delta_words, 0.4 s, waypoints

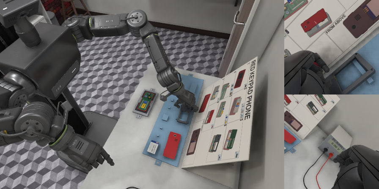R -170 521 188, 0 100 0, 93 0 -37, 61, tips 13 -11 103, 13 89 104, 5 37 63, -9 34 56, -18 33 50. L 147 735 476, 0 100 0, -93 0 37, 35, tips 12 -7 94, 12 -72 95, 5 -36 62, -8 -34 55, -18 -33 50. Camera 760, -6 78 62, 100 7 0

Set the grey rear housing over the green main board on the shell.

R right 0 open 1t500500500i500500500m500500500r500500500l500500500 L down 14 close 1t500500500i500500500m500500500r500500500l499500499
